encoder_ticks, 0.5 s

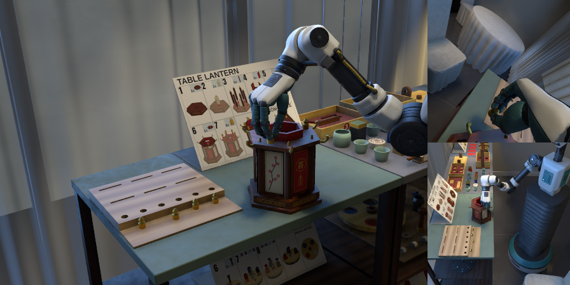R joints 29 19 109 50 -104 -28, 505 -226 220, 3 3 -100, 64 77 4, 5, tips 15 35 124, 24 54 125, 7 55 125, -10 42 58, -22 41 52. Torso joints 442. Base. Camera 282 829 611, 30 -88 -36, -95 -31 -5
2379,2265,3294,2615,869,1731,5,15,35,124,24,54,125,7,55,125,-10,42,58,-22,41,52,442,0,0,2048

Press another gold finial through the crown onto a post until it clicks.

2319,2554,3293,3018,924,1569,0,16,41,122,23,51,124,6,51,123,-10,42,59,-22,41,52,442,0,0,2048
